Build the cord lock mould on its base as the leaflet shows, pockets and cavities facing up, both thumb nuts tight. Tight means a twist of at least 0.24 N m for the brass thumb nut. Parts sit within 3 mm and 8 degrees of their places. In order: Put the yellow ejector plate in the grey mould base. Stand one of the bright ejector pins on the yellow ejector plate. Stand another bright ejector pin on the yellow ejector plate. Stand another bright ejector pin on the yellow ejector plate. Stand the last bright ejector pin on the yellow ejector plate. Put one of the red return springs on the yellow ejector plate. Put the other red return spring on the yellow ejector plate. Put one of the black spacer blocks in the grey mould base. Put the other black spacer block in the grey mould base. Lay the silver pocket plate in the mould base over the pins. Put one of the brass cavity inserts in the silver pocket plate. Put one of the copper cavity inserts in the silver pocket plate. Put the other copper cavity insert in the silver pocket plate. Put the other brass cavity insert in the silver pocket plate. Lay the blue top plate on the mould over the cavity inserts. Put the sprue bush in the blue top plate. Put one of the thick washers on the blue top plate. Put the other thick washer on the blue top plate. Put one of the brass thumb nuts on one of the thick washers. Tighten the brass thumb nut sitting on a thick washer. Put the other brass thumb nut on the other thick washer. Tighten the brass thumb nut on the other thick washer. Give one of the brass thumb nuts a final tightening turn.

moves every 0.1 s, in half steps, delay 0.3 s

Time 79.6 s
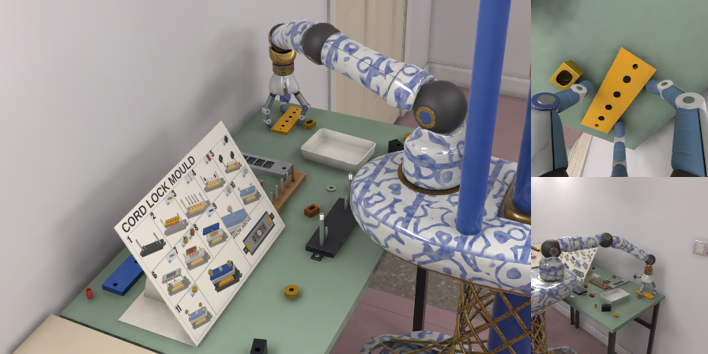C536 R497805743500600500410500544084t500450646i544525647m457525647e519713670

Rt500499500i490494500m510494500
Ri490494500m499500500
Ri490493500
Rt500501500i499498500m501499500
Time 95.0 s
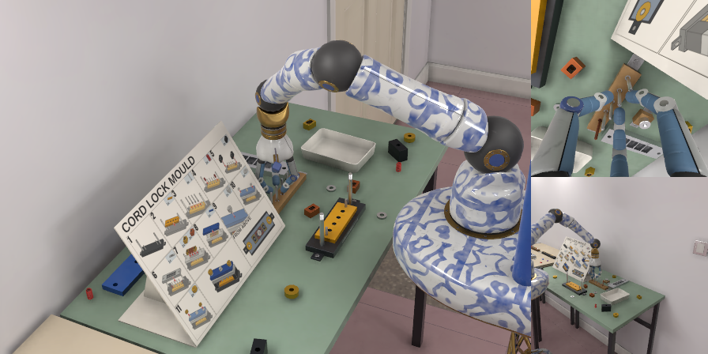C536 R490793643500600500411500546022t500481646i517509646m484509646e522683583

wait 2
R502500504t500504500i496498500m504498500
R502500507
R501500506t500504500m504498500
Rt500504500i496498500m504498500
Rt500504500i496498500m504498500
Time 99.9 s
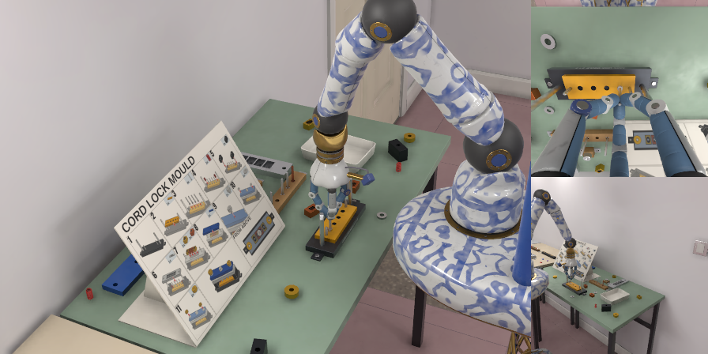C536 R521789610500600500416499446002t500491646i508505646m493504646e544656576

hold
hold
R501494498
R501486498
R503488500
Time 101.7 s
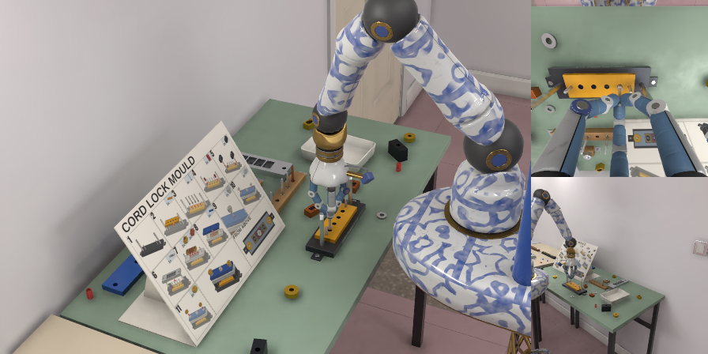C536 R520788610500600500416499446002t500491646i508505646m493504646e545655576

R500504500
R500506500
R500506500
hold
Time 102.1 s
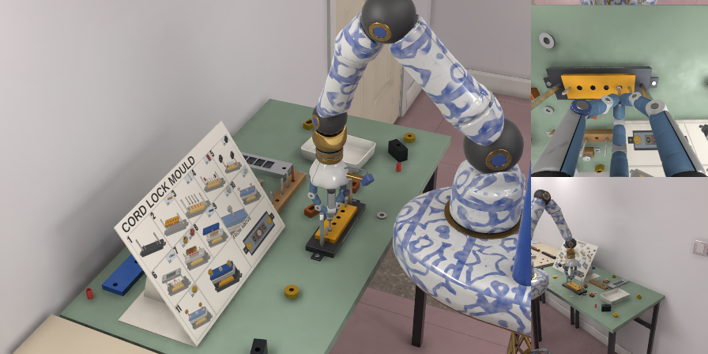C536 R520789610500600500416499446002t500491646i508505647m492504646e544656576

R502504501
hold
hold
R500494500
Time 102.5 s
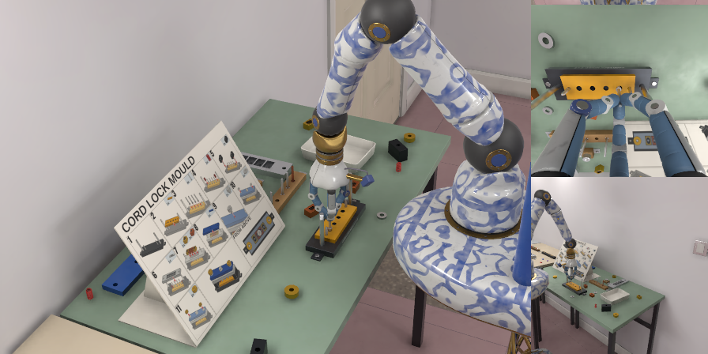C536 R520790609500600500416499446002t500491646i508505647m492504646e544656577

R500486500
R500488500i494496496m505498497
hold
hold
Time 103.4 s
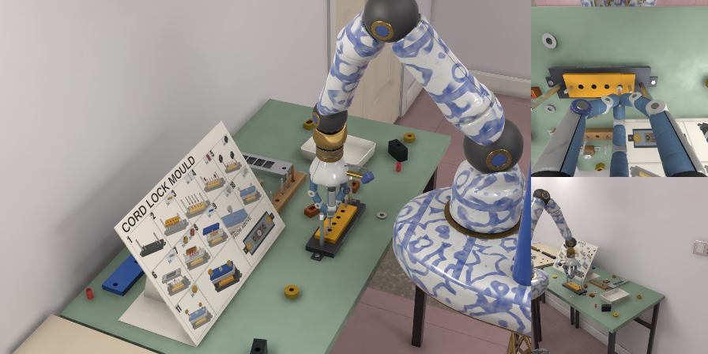C536 R520788610500600500416499446002t500491646i508505646m492504646e545655576

R501502498
R499504502
R499504502
R499504502
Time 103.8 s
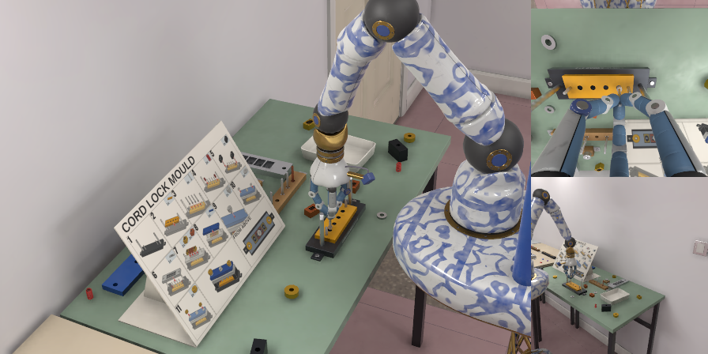C536 R521788609499600500416499446002t500491646i508505646m492504646e545655576

R499506502
R496506502
R496506502
R500504500
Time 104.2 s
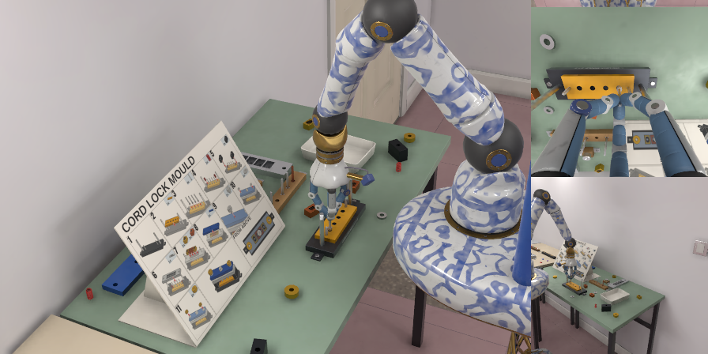C536 R520789609500600500416499446002t500491646i508505646m492504646e544656576

R503504500
hold
R500500500
hold
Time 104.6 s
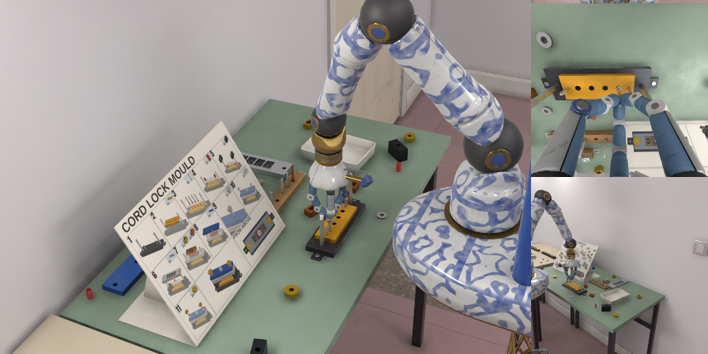C536 R520790609500600500416500446002t500491646i508505646m492504646e543656577

hold
Rt500503498i495497497m504499498
Rt500501499i498499499m501500499
Rt500499500i501500500m499500500
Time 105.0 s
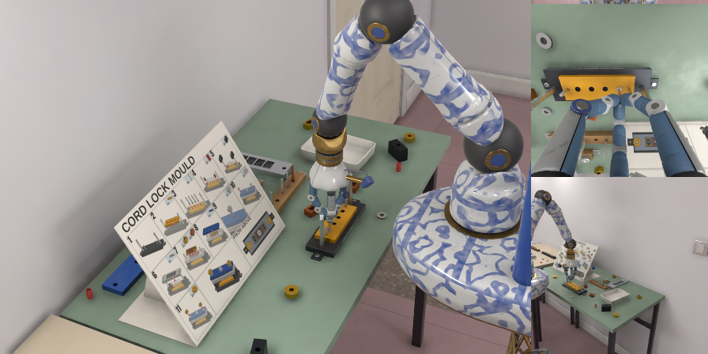C536 R520790609500600500416499446002t500491646i508505646m492504646e543657577

Rt500499500i501501500m499500500
Rt500498500i502501500m498501500
Rt500497500i502501500
Rt500494500i505502500m495503500
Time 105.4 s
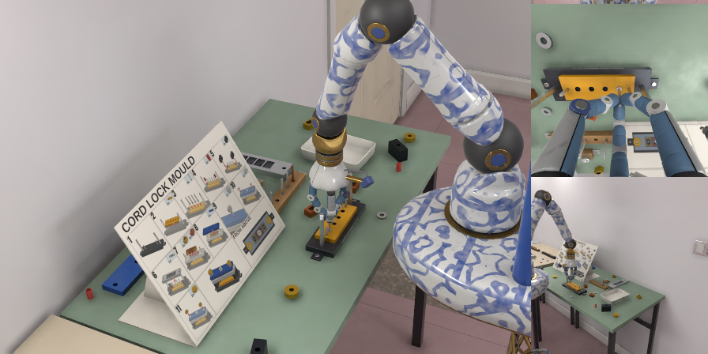C536 R520790609500600500416499446004t500490646i509505647m491504646e543657577

Ri504502500m495503500
hold
hold
Ri501501500
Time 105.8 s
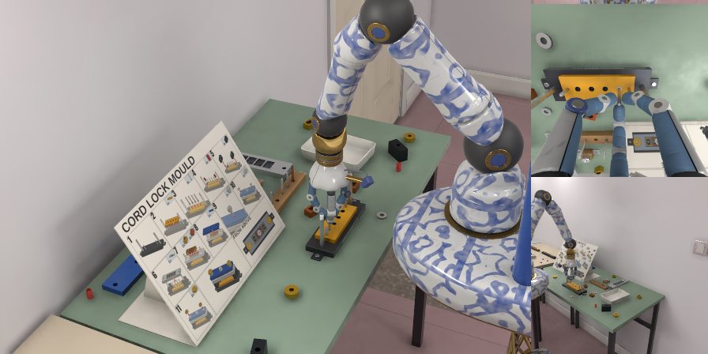C536 R520790609500600500416499446012t500486646i512507647m488506646e543657577

Rt500499501m500501500
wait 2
R500490500t500498500i502501500m498501500
R498476503
R486464512
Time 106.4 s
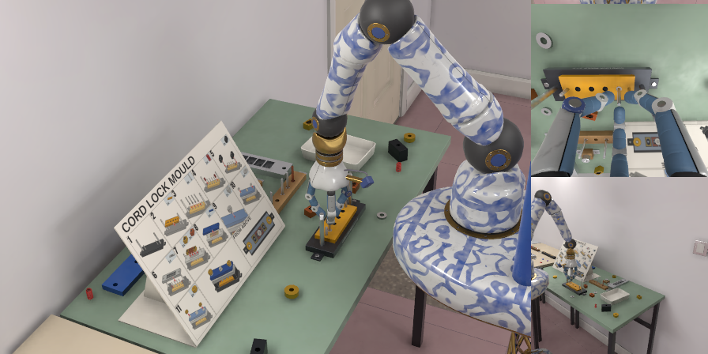C536 R520790609500600500416499446018t500483647i515508647m486508646e543657577

R467462525
R440476547e476520499
R416490568
R405502578
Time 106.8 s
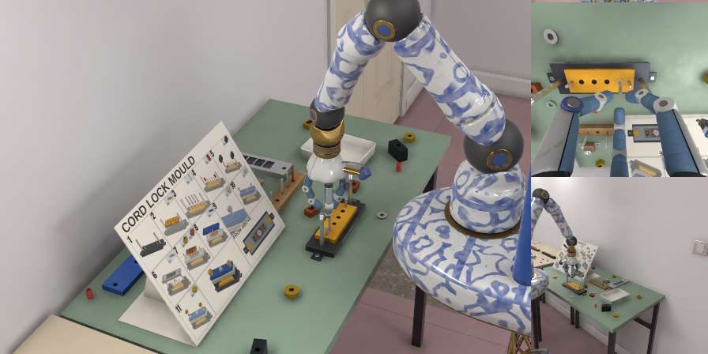C536 R517784612499600500416499446022t500481647i516509647m484509646e546655575

R409506576
R421506565502500501500
R434504552
R454502535e475534516
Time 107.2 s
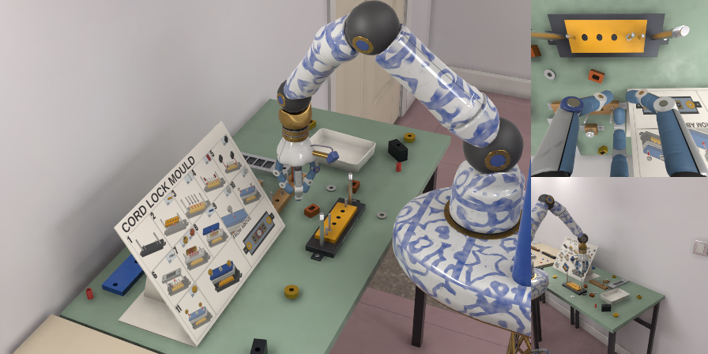C536 R498783627500600499416500446022t500481647i517509647m484509646e535665580

R473502522
R489502511
hold
R500500500
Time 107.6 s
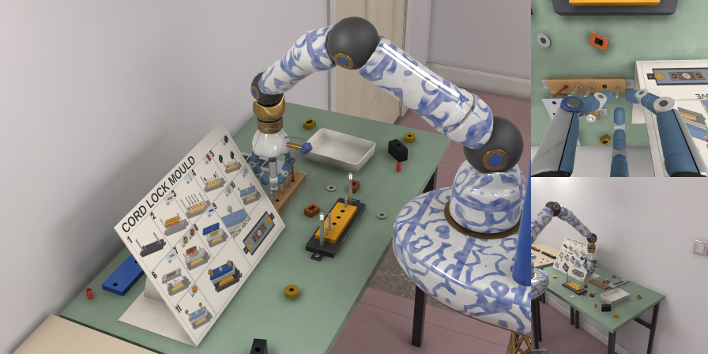C536 R488784636500600500416500446022t500481647i517509647m484509646e529673584

hold
hold
hold
R502506501496500502500
R500514503495500503500
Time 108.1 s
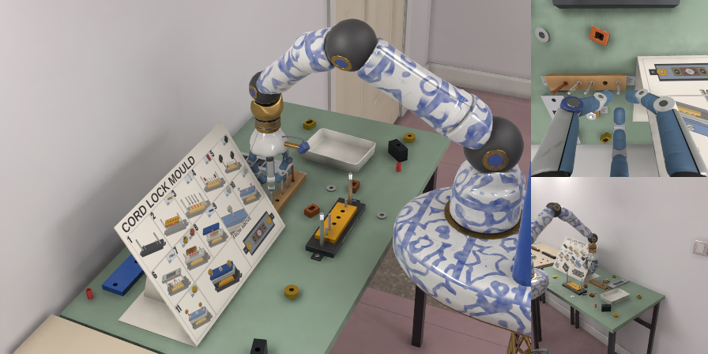C536 R487784636500600500416500446022t500481647i517509647m484509646e529673585

R499524504495500503500
R500530503496500502500
R500530500496500502500
R500526500
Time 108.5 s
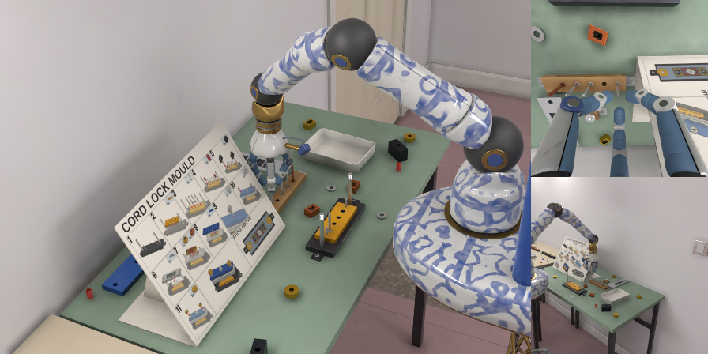C536 R487787637498600497416497447022t500481647i517509647m484509646e528675588

R500518500
R502510501
hold
R500500500
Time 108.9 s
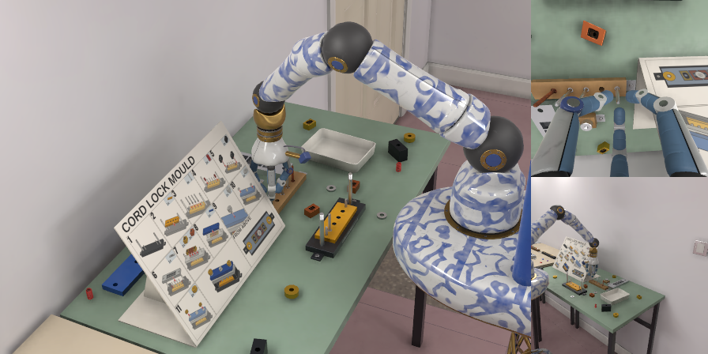C536 R487793637497600495416495447022t500481647i517509647m484509646e527678590

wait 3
R500500503t500505500i496498500m504498500
R499500504
R499500504t500505500i495498500m504498500
Rt500505500i495497500m504498500
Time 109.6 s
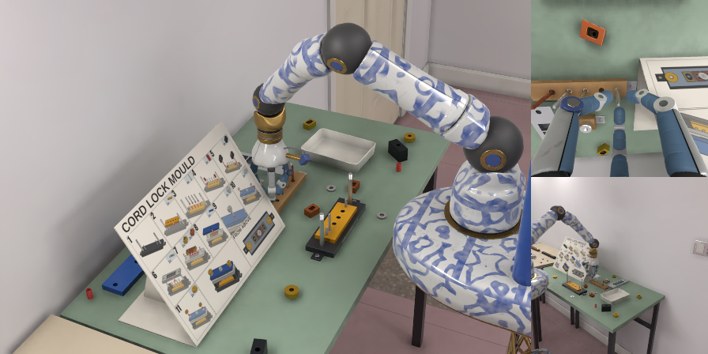C536 R487793637497600495416495447022t500481647i516509647m484509646e527678590

Rt500505500i495497500m504498500
Rt500505500i495497500m504498500
Rt500505500i495497500m504497500
Rt500505500i495497500m504497500
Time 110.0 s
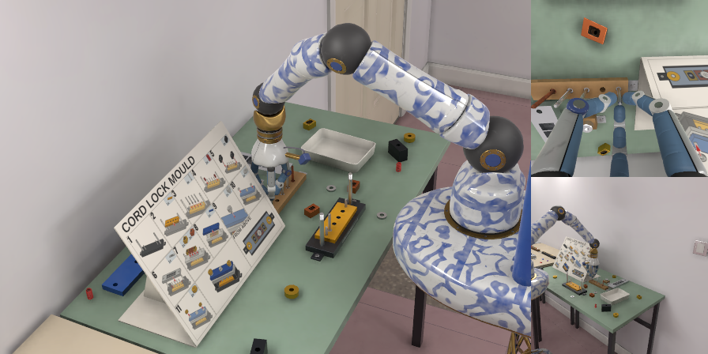C536 R487793637497600495416495447010t500488647i511507647m488507647e527678591

R500498500t500502499i497498498m503498499
R500490500t500505496i493496494m507496495
R504478498t500505496
R520468488i493496496m506497496
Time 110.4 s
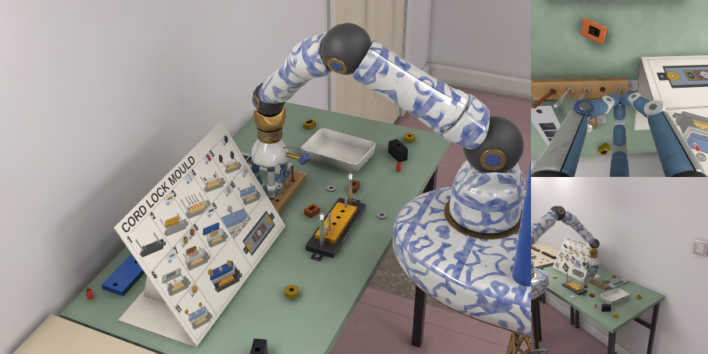C536 R487793637497600495416495447003t500492648i508505648m491505648e527678591

R541464474501500498500i494497497
R570470456e537442463
R591482442502500497500
R601490437502500497500
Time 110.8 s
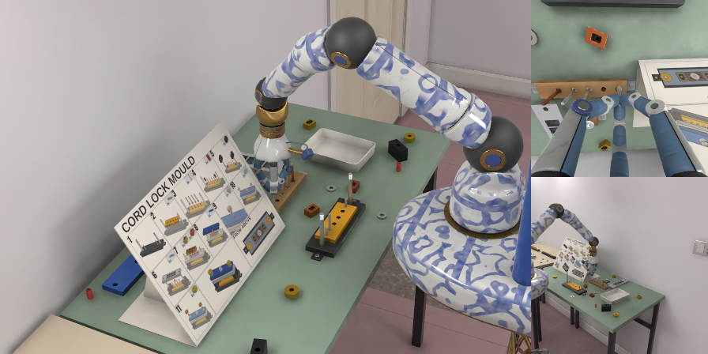C536 R491787635497600496416495447002t500492646i508504646m492505646e531671588

R602494435502500497500
R587496444502500497500
R572496455
R549500470502500497500
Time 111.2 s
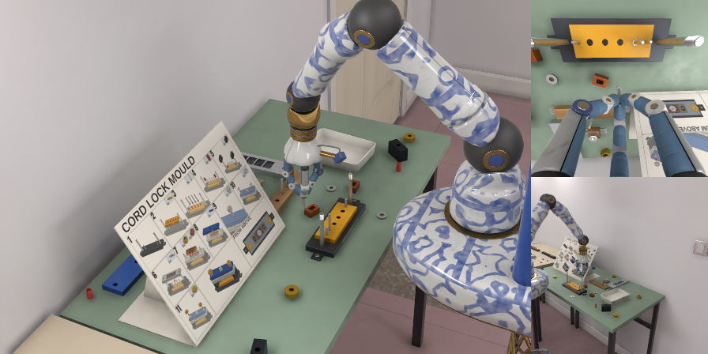C536 R512784622498600498416497446002t500492646i508504646m492505646e542658581

R529504482e507494485
R513508493
R502510497
R500508500
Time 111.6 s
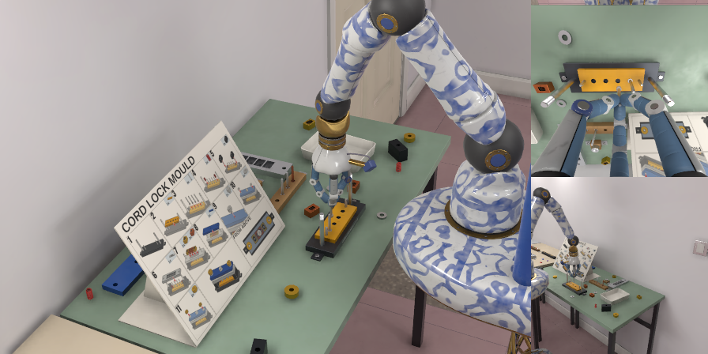C536 R522784615499600500416499446002t500492646i508504646m492505646e548653578

R500504500
R500502500
hold
hold
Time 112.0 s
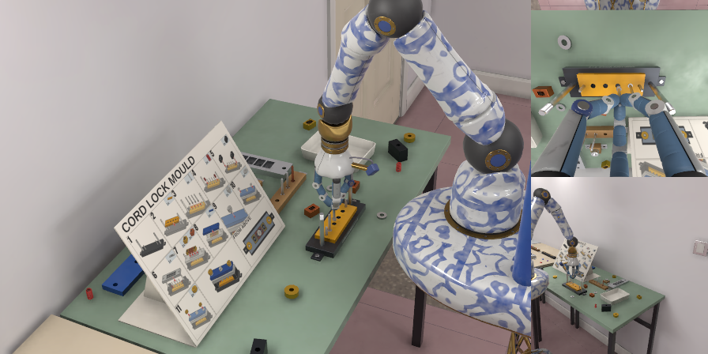C536 R523786614499600500416499446002t500492646i508504646m492505646e547654578

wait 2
R502504501
R503508502
R503508502
R502506501
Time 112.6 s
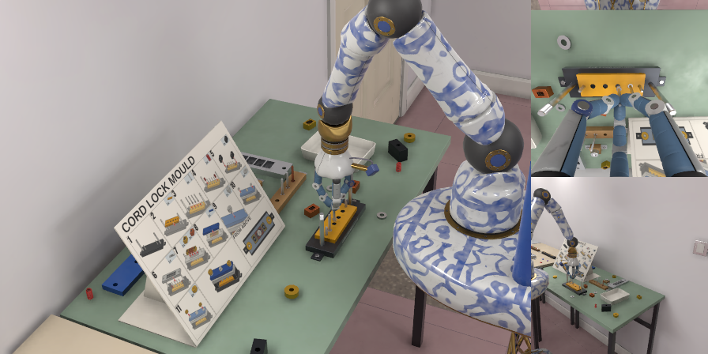C536 R523786614499600500416499446002t500492646i508504646m492505646e547654578

R499506502
R497506500
R497506500
R499506502
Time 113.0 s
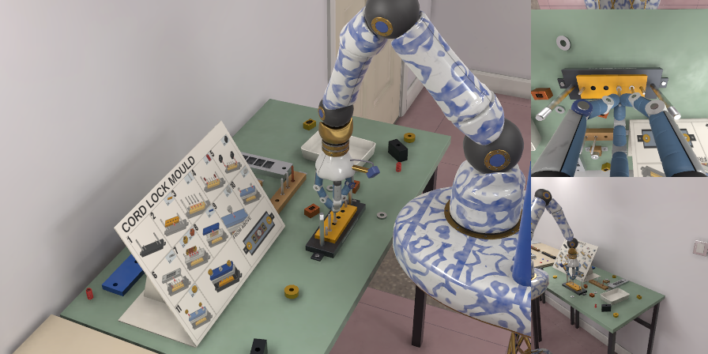C536 R524788615499600500416499446002t500492646i508504646m492505646e546655579

R498506503
R496506502
R498504499
R501504498
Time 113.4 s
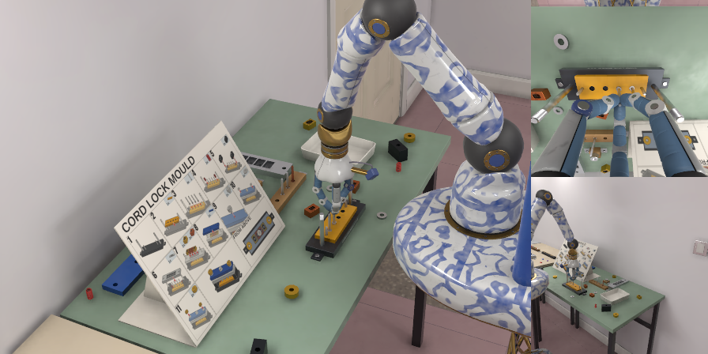C536 R523789615500600500416499446002t500492646i508504646m492505646e545656580

hold
R500502500
hold
hold
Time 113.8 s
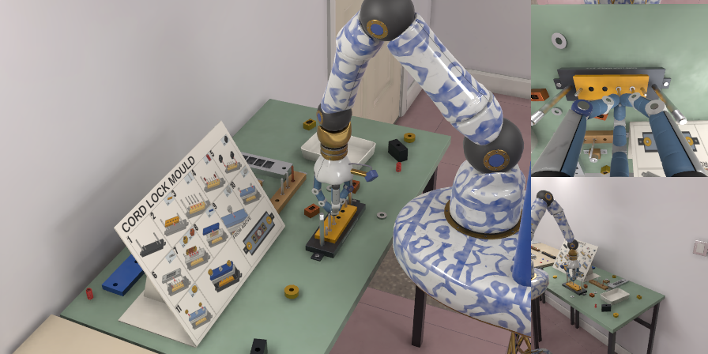C536 R523790615500600500416499446002t500492646i508504646m492505646e544657580

Rt500503499i495497498m505497498
Rt500501499i498499499m502499499
Rt500499500i501500500m499500500
Rt500499500i501501500m499501500
Rt500498500i502501500m498501500
Rt500498500i502501500m498501500
Rt500494500i505503500m495503500
Rt500494500i505503500m496502500
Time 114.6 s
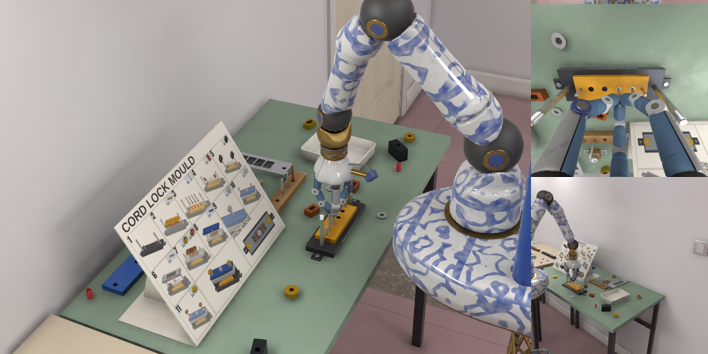C536 R523791615499600500416499446005t500490646i509505647m490506647e544657581

hold
hold
hold
hold
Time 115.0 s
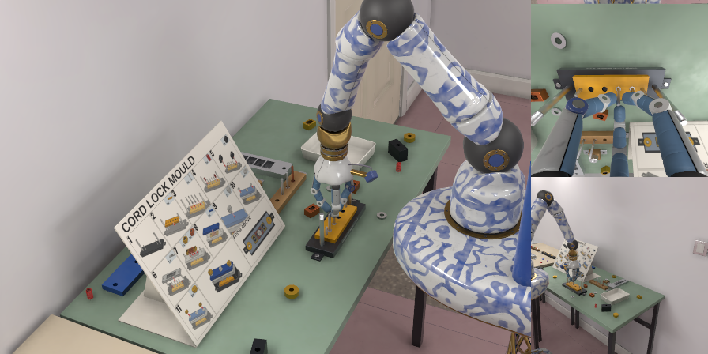C536 R523791615499600500416499446015t500484646i513508647m486508646e544657581

hold
R502490501t500498500i502501500m498501500
R500480503
R493464509t500498500m498501500
R481456521
